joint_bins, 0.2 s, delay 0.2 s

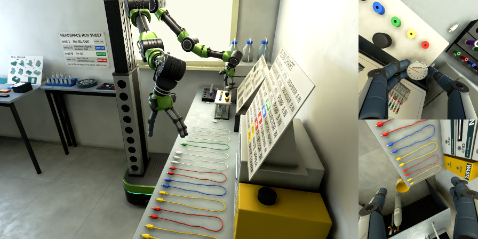R joints 65 57 40 -25 -108 -46, 342 -879 322, 17 -27 -95, 91 -33 26, 126, tips 0 -75 146, 12 74 147, -12 74 147. L joints -22 41 43 -27 -113 -47, 621 43 164, 1 -3 -100, -43 90 -3, 33, tips 0 25 145, 12 -25 146, -12 -25 146. Torso joints 825. Base. Camera 499 -1583 757, -13 87 -47, 99 13 -3

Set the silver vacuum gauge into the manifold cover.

128 128 128 128 128 128 255 128 128 128 128 128 128 128 128 128 128 129 126 128 129 129 36 128 128 128 128 128 128 128 128 128 128 128 128 128
